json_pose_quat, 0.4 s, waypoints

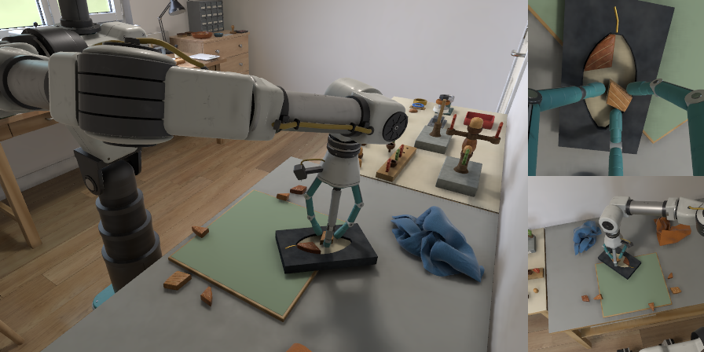R 565 100 41, -5 1 -100, -34 94 2, 30, tips 0 -21 200, 18 11 199, -19 10 199. Camera 754 -455 515, -46 73 -50, 85 53 0
{"arm": {"position": [0.565, 0.100, 0.041], "rotation": [0.023, 0.171, -0.985, -0.008], "gripper": 0.030, "thumb": [0.000, -0.021, 0.200], "index": [0.018, 0.011, 0.199], "middle": [-0.019, 0.010, 0.199]}}

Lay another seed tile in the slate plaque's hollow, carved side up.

{"arm": {"position": [0.563, 0.105, 0.061], "gripper": 0.032, "thumb": [0.000, -0.022, 0.200], "index": [0.019, 0.011, 0.199], "middle": [-0.020, 0.011, 0.199]}}
